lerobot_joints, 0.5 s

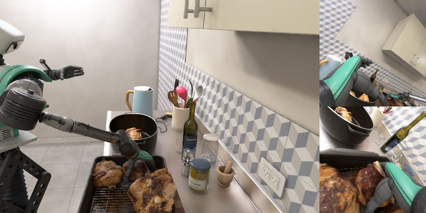R joints 76 125 -107 108 111 -27 -33, 237 -580 80, -1 0 -100, 100 -3 -1, 96, tips 15 -25 117, 21 115 119, 4 102 125, -13 102 121, -28 99 105. L joints 55 69 -61 117 6 32 140, 400 58 388, -33 -94 -7, -84 33 -43, 96, tips 15 12 123, 21 -106 124, 4 -106 125, -13 -107 122, -28 -104 102. Torso joints 386. Camera -410 -1113 664, 78 53 -32, 57 -82 4
{"right_j1.pos": 76.4, "right_j2.pos": 125.2, "right_j3.pos": -106.6, "right_j4.pos": 108.2, "right_j5.pos": 111.4, "right_j6.pos": -26.7, "right_j7.pos": -32.9, "right_grip.pos": 100, "right_thumb_x.pos": 15.2, "right_thumb_y.pos": -24.7, "right_thumb_z.pos": 116.6, "right_index_x.pos": 20.8, "right_index_y.pos": 115.2, "right_index_z.pos": 119.2, "right_middle_x.pos": 4.1, "right_middle_y.pos": 101.8, "right_middle_z.pos": 125.0, "right_ring_x.pos": -13.0, "right_ring_y.pos": 101.9, "right_ring_z.pos": 121.1, "right_little_x.pos": -27.9, "right_little_y.pos": 99.3, "right_little_z.pos": 105.0, "left_j1.pos": 54.6, "left_j2.pos": 68.7, "left_j3.pos": -60.7, "left_j4.pos": 116.8, "left_j5.pos": 6.5, "left_j6.pos": 32.2, "left_j7.pos": 140.4, "left_grip.pos": 100, "left_thumb_x.pos": 15.0, "left_thumb_y.pos": 12.0, "left_thumb_z.pos": 123.1, "left_index_x.pos": 21.1, "left_index_y.pos": -105.6, "left_index_z.pos": 124.2, "left_middle_x.pos": 4.0, "left_middle_y.pos": -106.2, "left_middle_z.pos": 125.3, "left_ring_x.pos": -12.6, "left_ring_y.pos": -106.9, "left_ring_z.pos": 121.5, "left_little_x.pos": -28.1, "left_little_y.pos": -104.4, "left_little_z.pos": 102.2, "t1.pos": 385.7}

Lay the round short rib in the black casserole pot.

{"right_j1.pos": 76.7, "right_j2.pos": 125.2, "right_j3.pos": -107.1, "right_j4.pos": 107.9, "right_j5.pos": 111.6, "right_j6.pos": -26.5, "right_j7.pos": -33.4, "right_grip.pos": 92, "right_thumb_x.pos": 16.0, "right_thumb_y.pos": 19.8, "right_thumb_z.pos": 126.5, "right_index_x.pos": 20.8, "right_index_y.pos": 91.3, "right_index_z.pos": 127.1, "right_middle_x.pos": 4.1, "right_middle_y.pos": 94.5, "right_middle_z.pos": 125.9, "right_ring_x.pos": -12.2, "right_ring_y.pos": 97.5, "right_ring_z.pos": 122.0, "right_little_x.pos": -28.0, "right_little_y.pos": 100.1, "right_little_z.pos": 104.4, "left_j1.pos": 54.8, "left_j2.pos": 68.5, "left_j3.pos": -60.8, "left_j4.pos": 116.7, "left_j5.pos": 6.3, "left_j6.pos": 32.0, "left_j7.pos": 140.6, "left_grip.pos": 100, "left_thumb_x.pos": 15.0, "left_thumb_y.pos": 12.0, "left_thumb_z.pos": 123.1, "left_index_x.pos": 21.1, "left_index_y.pos": -105.6, "left_index_z.pos": 124.2, "left_middle_x.pos": 4.0, "left_middle_y.pos": -106.2, "left_middle_z.pos": 125.3, "left_ring_x.pos": -12.6, "left_ring_y.pos": -106.9, "left_ring_z.pos": 121.5, "left_little_x.pos": -28.1, "left_little_y.pos": -104.4, "left_little_z.pos": 102.2, "t1.pos": 385.6}
